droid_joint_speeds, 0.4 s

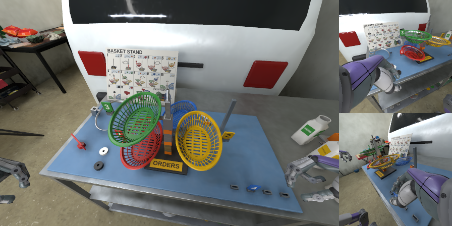R joints 135 127 -117 117 131 -68 -26, 244 -342 921, -24 66 -71, 94 34 0, 17, tips 15 31 124, 24 63 125, 7 63 126, -10 40 66. L joints 103 115 -89 124 131 -47 -23, 309 333 947, -17 -47 -87, -94 34 0, 15, tips 15 -32 125, 24 -61 125, 7 -62 125, -10 -40 66. Torso joints 393. Base. Head -6 44. Camera 180 -9 1277, 72 -8 -69, -11 -99 0

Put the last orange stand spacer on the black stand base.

[0.00, -0.08, 0.05, 0.05, -0.02, 0.11, 0.13, 0.75, 0.000, -0.015, 0.000, 0.000, 0.013, 0.000, 0.000, 0.015, 0.000, 0.000, 0.000, 0.000, 0.00, 0.00, 0.00, 0.00, 0.00, 0.00, 0.00, 0.85, 0.000, 0.000, 0.000, 0.000, 0.000, 0.000, 0.000, 0.000, 0.000, 0.000, 0.000, 0.000, 0.000, 0.000, 0.000, 0.000, 0.00, 0.00]
